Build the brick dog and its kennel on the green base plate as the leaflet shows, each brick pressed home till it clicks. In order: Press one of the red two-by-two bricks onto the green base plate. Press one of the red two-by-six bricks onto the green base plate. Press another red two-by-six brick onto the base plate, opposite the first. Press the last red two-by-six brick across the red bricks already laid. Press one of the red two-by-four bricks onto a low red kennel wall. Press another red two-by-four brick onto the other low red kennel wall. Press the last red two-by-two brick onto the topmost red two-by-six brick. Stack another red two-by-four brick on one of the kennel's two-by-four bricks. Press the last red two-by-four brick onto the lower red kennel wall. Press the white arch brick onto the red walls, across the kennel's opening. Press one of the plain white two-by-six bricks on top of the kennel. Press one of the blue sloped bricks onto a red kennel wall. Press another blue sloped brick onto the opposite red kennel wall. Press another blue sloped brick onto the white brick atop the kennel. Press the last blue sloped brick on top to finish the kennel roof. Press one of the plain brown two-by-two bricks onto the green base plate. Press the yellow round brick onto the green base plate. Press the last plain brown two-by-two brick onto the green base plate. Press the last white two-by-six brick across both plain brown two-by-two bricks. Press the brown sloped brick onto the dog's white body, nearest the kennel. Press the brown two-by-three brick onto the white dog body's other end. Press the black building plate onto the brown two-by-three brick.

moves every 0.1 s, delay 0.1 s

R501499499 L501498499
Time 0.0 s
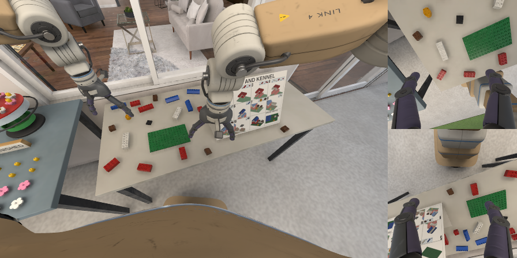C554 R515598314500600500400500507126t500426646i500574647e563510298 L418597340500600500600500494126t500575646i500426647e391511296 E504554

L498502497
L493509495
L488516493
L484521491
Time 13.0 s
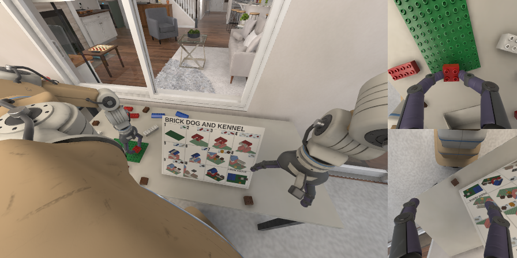C548 R561600286500600499426500567126t500426646i500574647e590512244 L421647348500600501541499591025t500519645i500478646e388543321 E542548

L486504484499487500500
L492506491500490500500
L497504496
L500500498500499500500
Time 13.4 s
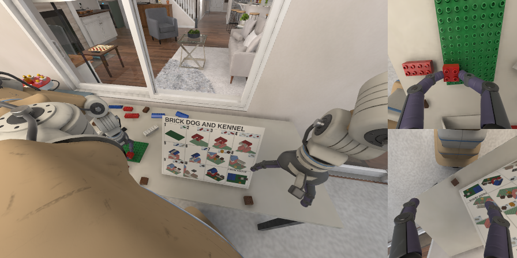C548 R561600286500600500426500567126t500426646i500574647e590512244 L414649341500600500520500598025t500519645i500478646e384542315 E542548

hold
hold
L503500499499499502500
L506502499499498504500
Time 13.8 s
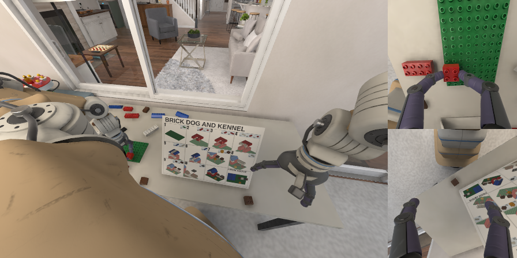C548 R561600286500600500426500567126t500426646i500574647e590512244 L414650341500600500519500598025t500519645i500478646e384542315 E542548

L504502499499498504500
L501502499
L500502498e504498507
L500502498e504496507
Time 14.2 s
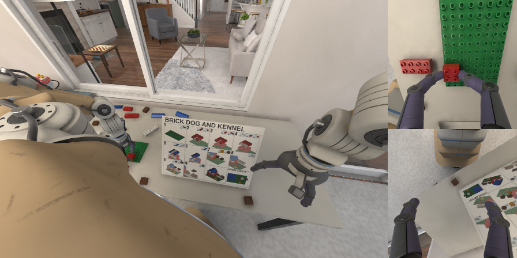C548 R561600286500600500426500567126t500426646i500574647e589512244 L415652341495600498517503599025t500519645i500478646e387543320 E542548

L501502499e503498506
L500501499e503500504
L500500499e502500503
Le501499502
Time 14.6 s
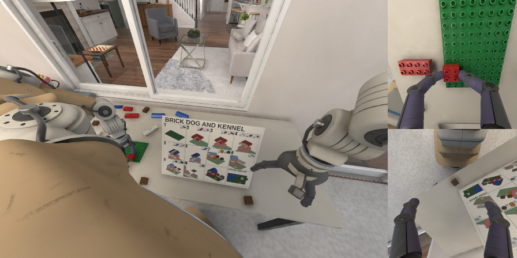C548 R561600286500600500426500567126t500426646i500574647e589512244 L415653341495600498517503599025t500519645i500477646e388542322 E542548

hold
hold
L500501499
L500503499
L500505499
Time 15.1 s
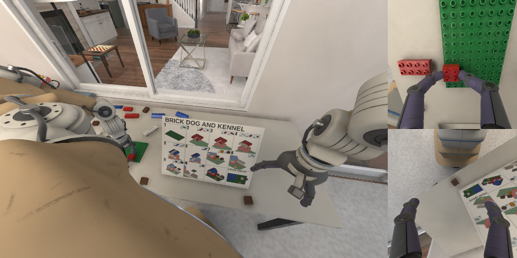C548 R561600286500600500426500567126t500426646i500574647e589512244 L415653341495600498517503599025t500519645i500477646e388542322 E542548

L500506498
hold
hold
L500500498t500478490i500535484
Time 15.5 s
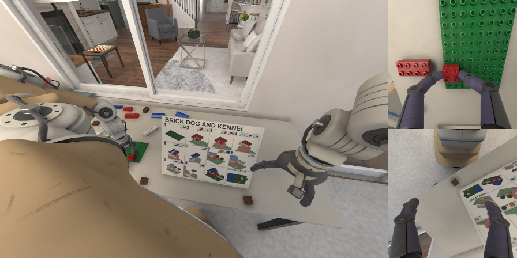C548 R561600287500600500426500567126t500426646i500574647e589512244 L415654341495600498517502599024t500518645i500477646e389542323 E542548

L500498498t500492497i500513496
L500497498t500501500i500499500
L501496498t500503500i500497500
L501488498t500504500i500496500
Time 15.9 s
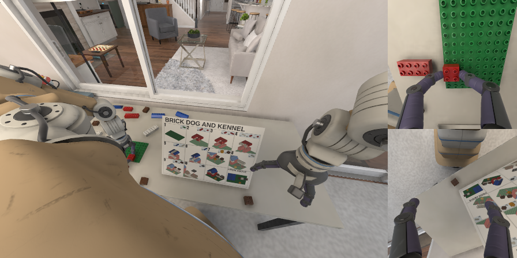C548 R561600286500600499426500567126t500426646i500574647e589512244 L415654340495600498517503599028t500520646i500476647e388542322 E542548

L502481501501499500500t500510500i500493500
L510481510501493500500i500495500
L520484521500487499500t500506500i500497500
L529488532500481499500
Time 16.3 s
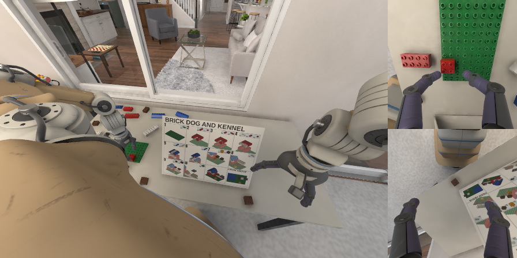C548 R561600286500600500426500567126t500426646i500574647e590512244 L418648343496600499513502599042t500529646i500470647e387541321 E542548

L534492537500477500500
L537495540500474500500
L539496541501474499500
L542497539501474499500
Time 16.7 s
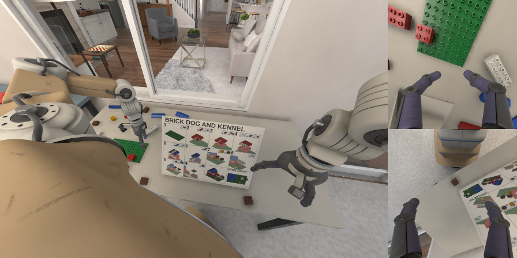C548 R561600286500600499426500567126t500426646i500574647e589512243 L434645361498600497474502597044t500530646i500470647e399543334 E542548

L545497536501473500500
L548497532501473500500
L550496526501474500500
L553496522502473500500
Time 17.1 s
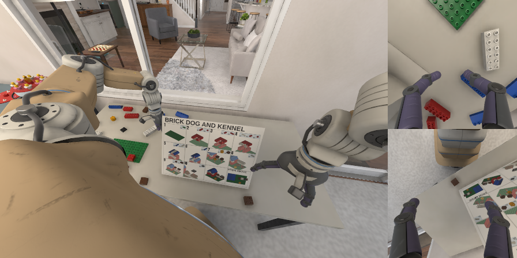C548 R561600286500600500426500567126t500426646i500574647e589512243 L454644376499600497438502578044t500530646i500470647e417546346 E542548

L554497517502473500500
L553497512502475500500
L549497509502477500500
L543497507502480500500
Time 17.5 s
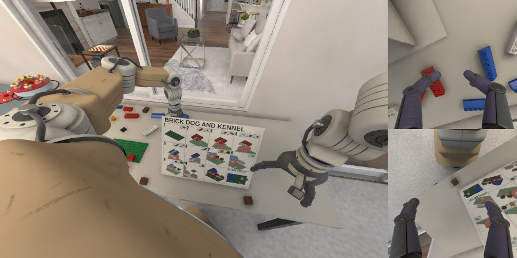C548 R561600286500600500426500567126t500426646i500574647e589512243 L477643384500600498413501548044t500530646i500470647e439549352 E542548

L536497506501483500500
L529498504501486500500
L522498502501490500500
L513498501501494500500
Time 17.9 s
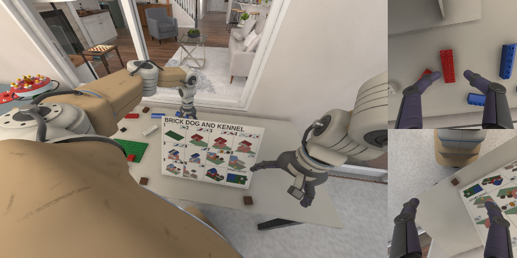C548 R561600286500600500426500567126t500426646i500574647e589512243 L492643387500600499403500526044t500530646i500470647e457551352 E542548

hold
hold
hold
hold
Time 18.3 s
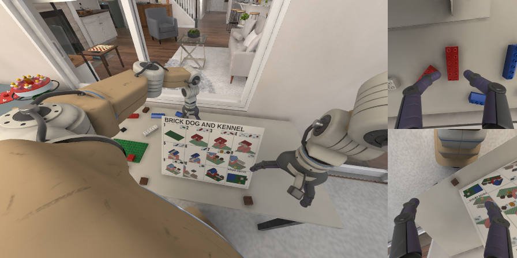C548 R561600286500600500426500567126t500426646i500574647e589512243 L494643388500600499403500522044t500530646i500470647e462552351 E542548

hold
L499498497
hold
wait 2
L499506497t500501501
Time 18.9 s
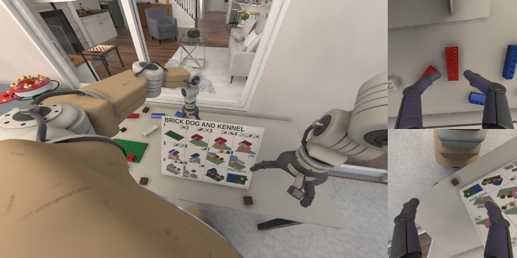C548 R561600286500600500426500567126t500426646i500574647e589512243 L494643388500600500403500522044t500530646i500470647e462552351 E542548

L499515497
L499520498501500499500
L499521498
L499517498
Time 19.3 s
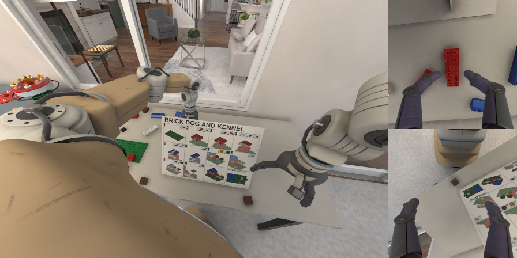C548 R561600286500600500426500567126t500426646i500574647e589512243 L494649387500600500403500522045t500531646i500470647e463555350 E542548

L500511498t500494500i500505500
L500505497
Lt500494500i500505500
Lt500494500i500505500
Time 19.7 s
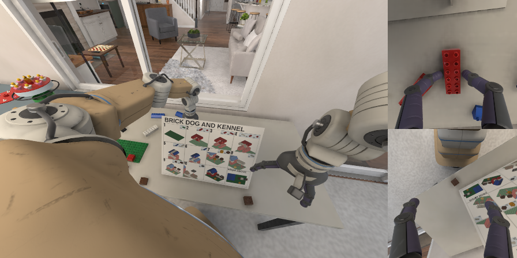C548 R561600286500600500426500567126t500426646i500574647e589512243 L494655388501600500403501522036t500526646i500473647e466559348 E542548

Lt500494500i500505500
Lt500494500i500505500
Lt500498499i500502499
Lt500488495i500518494
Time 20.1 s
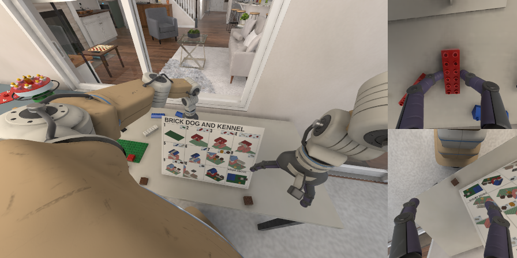C548 R561600286500600500426500567126t500426646i500574647e589512243 L494655388501600500403501522029t500521647i500476647e466559348 E542548

Lt500477489i500534484
Lt500470484i500543475
L499496497i500542476
L499487497t500471485
